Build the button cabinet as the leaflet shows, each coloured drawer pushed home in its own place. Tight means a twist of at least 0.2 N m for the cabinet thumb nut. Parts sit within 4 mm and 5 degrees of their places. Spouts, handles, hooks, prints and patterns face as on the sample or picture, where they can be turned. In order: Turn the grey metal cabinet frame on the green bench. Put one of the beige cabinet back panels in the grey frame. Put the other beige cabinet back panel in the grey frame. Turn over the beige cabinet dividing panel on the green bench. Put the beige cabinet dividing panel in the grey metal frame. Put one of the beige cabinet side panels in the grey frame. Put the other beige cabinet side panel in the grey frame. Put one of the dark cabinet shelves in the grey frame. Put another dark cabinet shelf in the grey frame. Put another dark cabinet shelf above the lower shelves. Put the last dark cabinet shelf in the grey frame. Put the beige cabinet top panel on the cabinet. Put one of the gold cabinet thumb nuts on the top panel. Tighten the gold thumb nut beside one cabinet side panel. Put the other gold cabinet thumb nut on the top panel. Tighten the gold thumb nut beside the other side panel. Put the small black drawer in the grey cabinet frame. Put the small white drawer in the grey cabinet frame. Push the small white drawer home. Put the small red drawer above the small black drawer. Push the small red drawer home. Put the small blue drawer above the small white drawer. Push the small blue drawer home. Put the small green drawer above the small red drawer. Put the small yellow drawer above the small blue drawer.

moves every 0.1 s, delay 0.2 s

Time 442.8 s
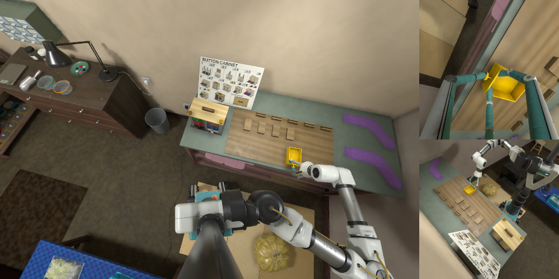C570 R635749296507595530522469593031t500484700i522513700m479513699e629661184

R483464507e510495515
R464469517e518498528
R446478527e527500547
R433488534e534500565
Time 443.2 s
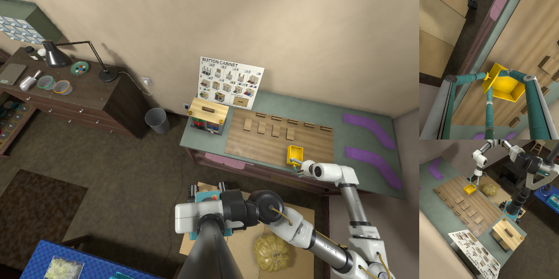C570 R634742297507595530522469593031t500484700i522513700m479513699e629659184

R427492538e537499579
R425493539e535498594
R424493538e531496604
R424493538e525493614
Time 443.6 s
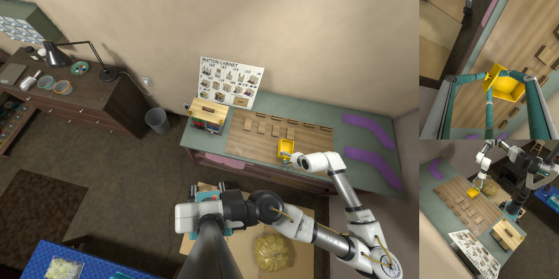C570 R615737307507595530522469593031t500484700i522513700m479513699e637659198

R424493538e514490620
R423494537
R422495536
R419497530
